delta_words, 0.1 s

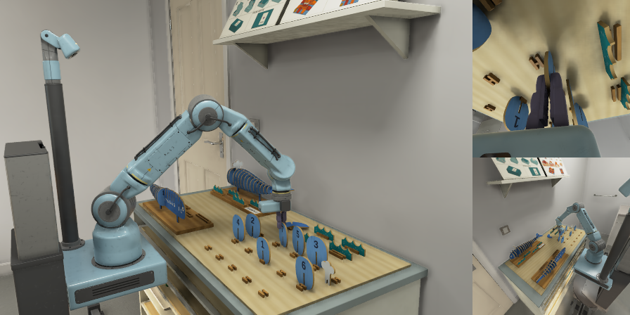R 146 483 1257, 1 100 -5, 97 0 25, 4. Base. Camera 1362, 0 19 98, 100 2 0

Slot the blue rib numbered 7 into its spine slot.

R up 7 close 4 B500500500
